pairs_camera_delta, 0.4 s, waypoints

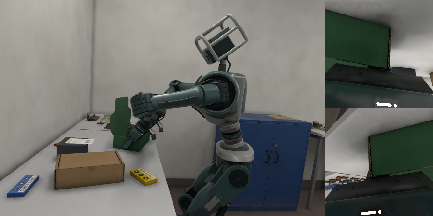R -148 180 1331, -62 76 20, -18 11 -98, 9. L -192 205 1117, -61 76 21, -18 12 -98, 9. Base. Camera 379, 8 -99 -12

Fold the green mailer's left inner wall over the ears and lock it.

R: position x=+2 y=-28 z=-2 rotation rx=-0.9 ry=+0.0 rz=-5.0 grip=+17 | L: position x=+1 y=-29 z=-4 rotation rx=-1.1 ry=+0.7 rz=-4.6 grip=+17 | base forward=+0 left=+0 turn_left=+0.0
